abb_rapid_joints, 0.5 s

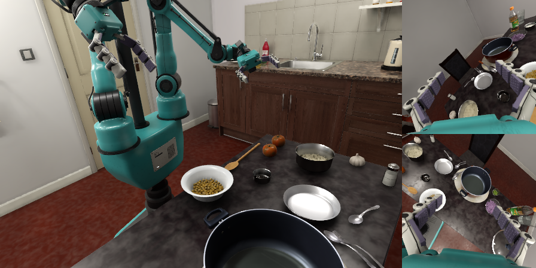R joints 40 -27 81 31 64 116, 392 -327 1266, 63 8 -77, 25 -96 10, 116. L joints 27 2 135 77 74 74, 513 154 1169, 68 -71 -21, -73 -60 -33, 116. Torso joints 153. Camera 804 -706 1354, -51 75 -42, 84 53 -8
T_ROB_R: MoveAbsJ [40.0,-27.0,81.2,30.9,64.5,116.4], vmax, fine, tool0;
T_ROB_R: g_MoveTo 116.0;
T_ROB_L: MoveAbsJ [26.8,2.2,134.7,77.4,73.5,73.8], vmax, fine, tool0;
T_ROB_L: g_MoveTo 116.0;
Set_torso [153.4];

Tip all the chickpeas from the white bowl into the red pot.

T_ROB_R: MoveAbsJ [40.0,-27.0,81.4,30.9,64.5,116.4], vmax, fine, tool0;
T_ROB_L: MoveAbsJ [26.9,2.4,134.8,77.3,73.6,73.8], vmax, fine, tool0;
Set_torso [101.9];
